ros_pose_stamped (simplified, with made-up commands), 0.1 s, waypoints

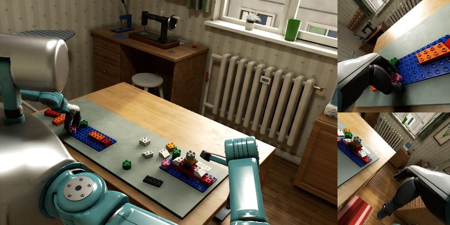R 480 -403 162, 0 0 -100, 100 0 0, 96, tips 15 -12 123, 21 106 124, 4 106 125. L 498 338 37, 1 0 -100, -92 -38 -1, 26, tips 14 -24 124, 23 -65 125, 4 -67 125. Camera -208 -617 750, 73 50 -47, 61 -79 9
right_pose: {position: {x: 0.4799, y: -0.4032, z: 0.1622}, orientation: {x: -0.707, y: -0.707, z: 0.000, w: 0.000}}
right_gripper: {position: 0.0960}
right_thumb: {thumb_x: 0.0150, thumb_y: -0.0120, thumb_z: 0.1231}
right_index: {index_x: 0.0212, index_y: 0.1056, index_z: 0.1243}
right_middle: {middle_x: 0.0040, middle_y: 0.1063, middle_z: 0.1253}
left_pose: {position: {x: 0.4976, y: 0.3381, z: 0.0366}, orientation: {x: -0.831, y: 0.557, z: -0.005, w: 0.002}}
left_gripper: {position: 0.0261}
left_thumb: {thumb_x: 0.0141, thumb_y: -0.0245, thumb_z: 0.1240}
left_index: {index_x: 0.0226, index_y: -0.0646, index_z: 0.1251}
left_middle: {middle_x: 0.0038, middle_y: -0.0666, middle_z: 0.1246}

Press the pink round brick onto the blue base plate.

right_pose: {position: {x: 0.4803, y: -0.4037, z: 0.1620}, orientation: {x: -0.708, y: -0.706, z: 0.000, w: 0.000}}
left_pose: {position: {x: 0.4969, y: 0.3381, z: 0.0368}, orientation: {x: -0.830, y: 0.557, z: -0.003, w: 0.000}}
left_gripper: {position: 0.0288}
left_thumb: {thumb_x: 0.0141, thumb_y: -0.0235, thumb_z: 0.1240}
left_index: {index_x: 0.0226, index_y: -0.0676, index_z: 0.1250}
left_middle: {middle_x: 0.0037, middle_y: -0.0682, middle_z: 0.1245}
